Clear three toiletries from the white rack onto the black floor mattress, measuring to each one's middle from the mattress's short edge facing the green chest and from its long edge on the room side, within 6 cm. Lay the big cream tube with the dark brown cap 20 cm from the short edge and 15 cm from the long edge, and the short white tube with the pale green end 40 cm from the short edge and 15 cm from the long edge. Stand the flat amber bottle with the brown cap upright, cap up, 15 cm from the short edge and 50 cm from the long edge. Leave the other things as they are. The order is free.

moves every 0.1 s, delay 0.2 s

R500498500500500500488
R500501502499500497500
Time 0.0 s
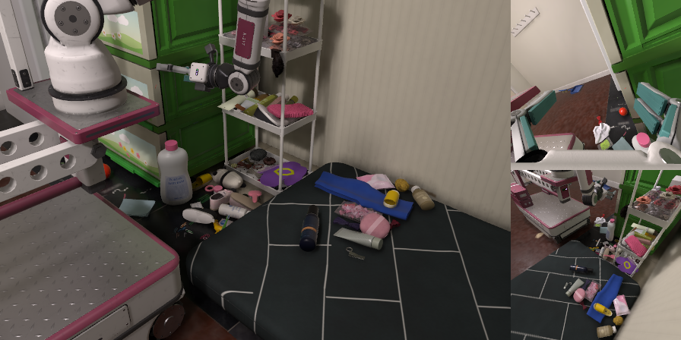C532 R438612571413507548546543578120e495522521

R502505505498501493479
R504509508496501488500
R506511510495502484485
R507511512495502482500
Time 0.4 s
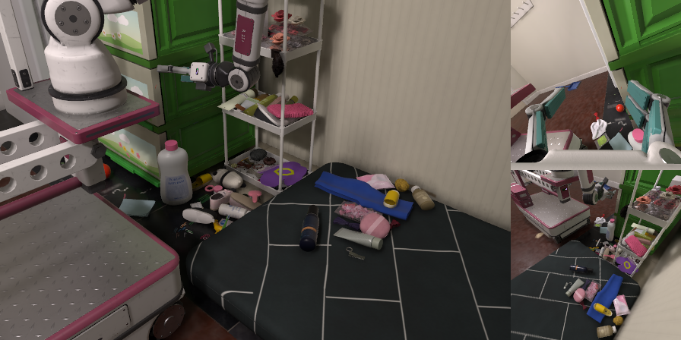C532 R439614572414514549550541576095e494520522

R509511513494502482485
R510509512494502482500
R510507512495502482485
R511506512495502482500
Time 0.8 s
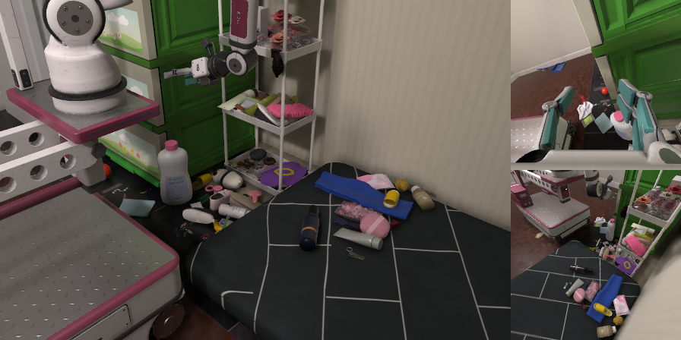C532 R442620578422540548561533572070e488511526

R511506512494503482486
R511506512494503482500
R512507513494502482486
R513510514494502482500
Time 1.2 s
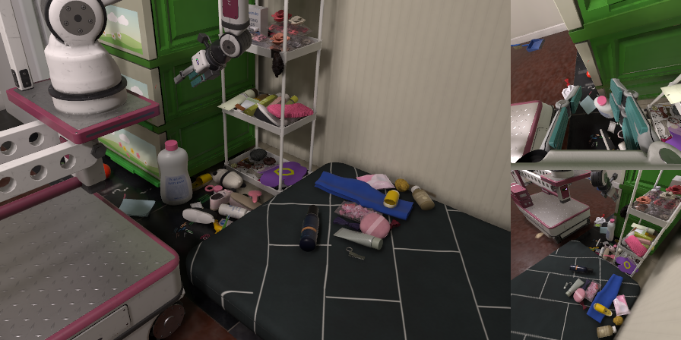C532 R447623583438563546571521567046e480501530

R514513516494503482488
R516515518494503482500
R518518521494502481500
R521521524495501482500
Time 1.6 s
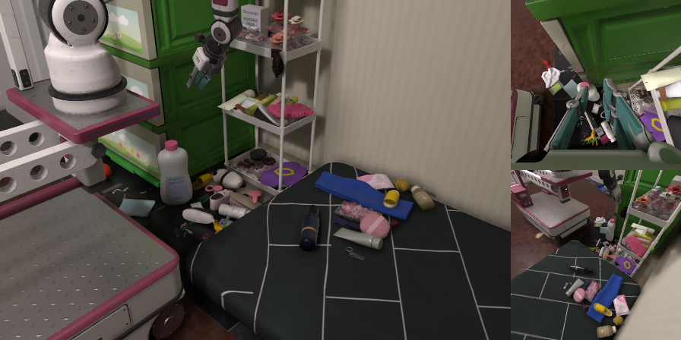C532 R453629590458581542577507563024e473496536

R523522527496501482500
R526522530497502481500
R527522531497503481500
R530522531497503481500e518534507
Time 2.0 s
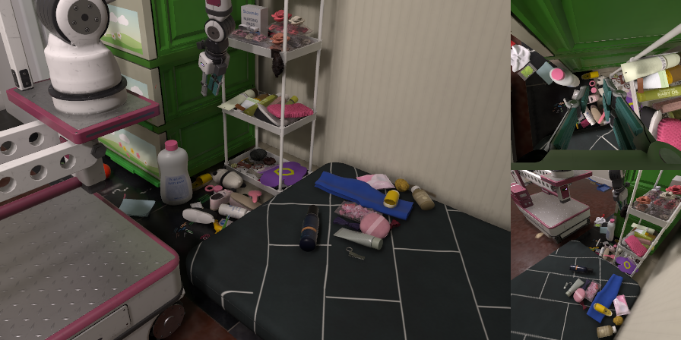C532 R462639601482592536578491562024e469500546

R531520532497503481500e505532518
R529518531497504481500
R528517527497504482500
R523514521498503485500
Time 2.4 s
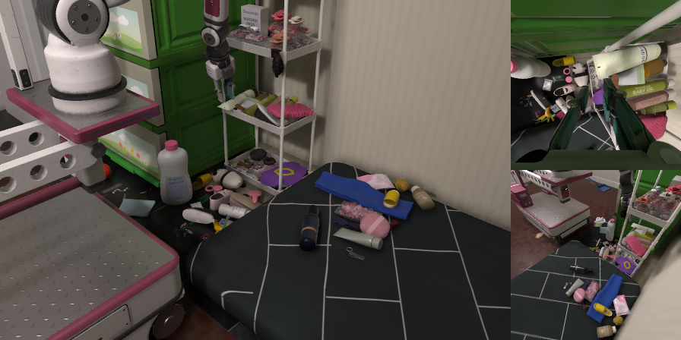C532 R475650614510595530575473560024e473512551

R517510515498503488500
R511505509499502492500
hold
hold
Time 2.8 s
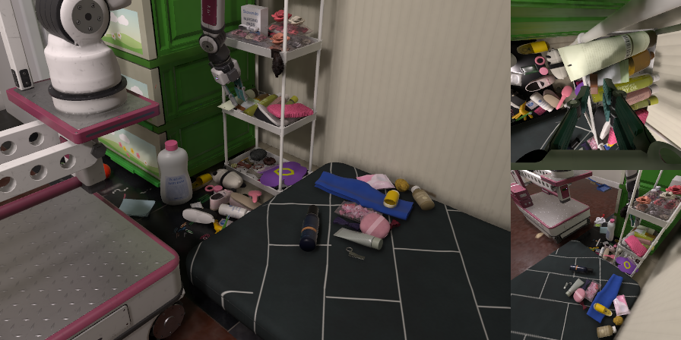C532 R484656622530592526571461558024e468522561

hold
hold
R500499500
R500500500
R499507498500497500500
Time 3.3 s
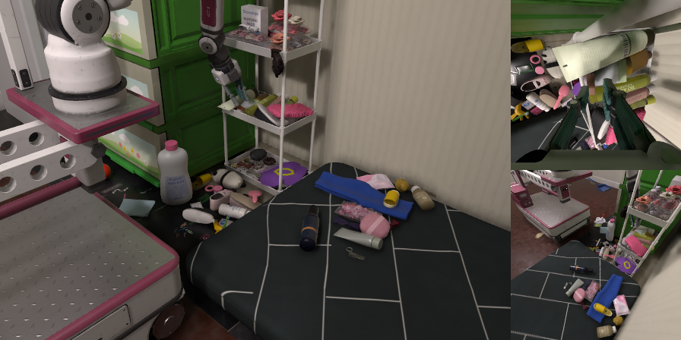C532 R484656623532591526570459558024e467524562

R499512497500494500500
R500512498500495500500
R501509500
R502507501500499500500
